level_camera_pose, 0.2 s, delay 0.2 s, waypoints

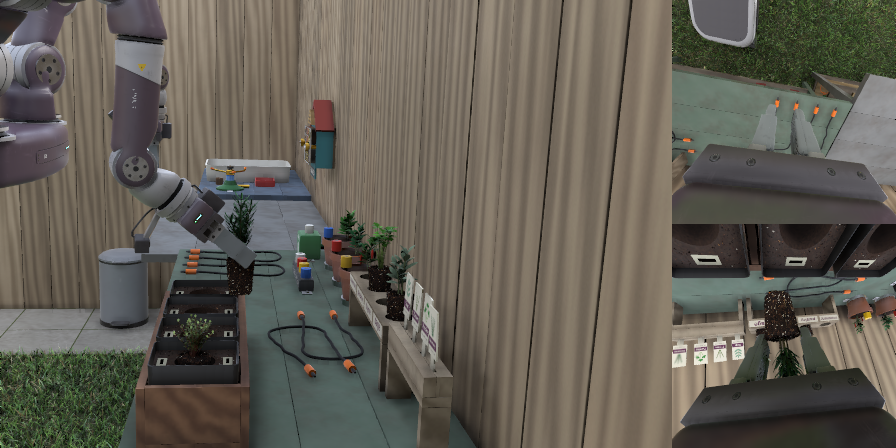R -143 281 1177, 70 65 30, -40 0 92, 45. L -440 232 1813, 0 100 0, -14 0 99, 24. Base. Camera 495, 1 19 98, 100 -4 0
R464570544570565530460500592045 L390558703500600500486500599024 B500500500

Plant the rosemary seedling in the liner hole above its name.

R458570532570565531460500592044
